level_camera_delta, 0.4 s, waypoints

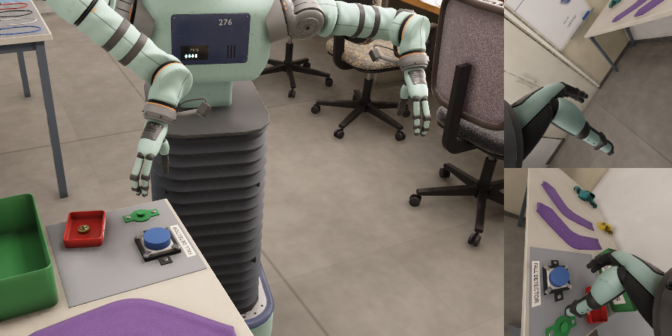R -171 588 943, 0 100 0, -38 0 -93, 75, tips 13 -5 104, 18 83 105, 4 84 105. L 373 538 1143, 0 100 0, -21 0 98, 81, tips 13 10 103, 18 -89 104, 3 -89 105. Base. Camera 718, 2 51 86, 100 -4 0

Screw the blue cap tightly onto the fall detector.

R499498501500500500500t500500500i500501500m500501500 L500500500 B500500500
